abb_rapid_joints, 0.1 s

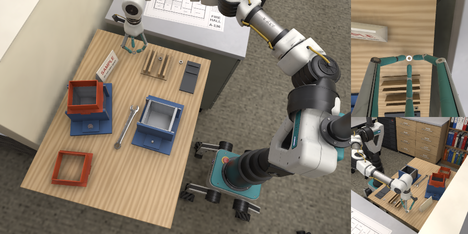R joints 99 37 -108 49 -79 75 -49, 744 -321 28, 7 -1 -100, -50 -87 -3, 25, tips 0 -19 200, 16 9 199, -17 9 199. Torso joints 258. Base. Camera 421 319 987, 2 -37 -93, -95 -31 10
MoveAbsJ [99.1,37.3,-107.9,49.2,-79.4,74.6,-49.4], vmax, fine, tool0;
g_MoveTo 25.3;
Set_thumb [0.0,-19.4,199.6];
Set_index [16.2,9.2,199.4];
Set_middle [-16.8,9.2,199.5];
Set_torso [257.6];
Set_base [0.0,0.0,0.0];

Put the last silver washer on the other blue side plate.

MoveAbsJ [96.3,32.8,-107.5,39.6,-76.7,78.3,-54.7], vmax, fine, tool0;
g_MoveTo 25.7;
Set_thumb [0.0,-18.6,199.7];
Set_index [16.1,9.1,199.3];
Set_middle [-16.2,9.1,199.3];
Set_base [0.1,-0.1,0.0];
